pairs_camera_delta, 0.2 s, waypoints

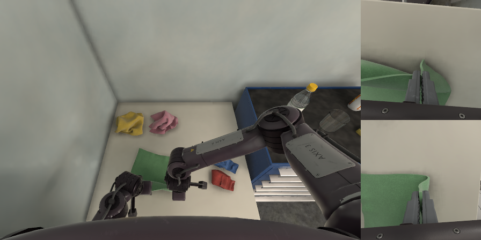R -5 292 730, 0 47 88, 0 88 -47, 4. L -165 303 723, 0 47 88, -100 0 0, 3. Base. Head 0 54. Camera 1644, 0 -58 -81

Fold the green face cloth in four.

R: position x=+1 y=+30 z=+4 rotation rx=-1.5 ry=+0.0 rz=+0.0 grip=+2 | L: position x=-1 y=+29 z=+4 rotation rx=-1.2 ry=+0.1 rz=+0.0 grip=-3 | base forward=+0 left=+0 turn_left=+0.0
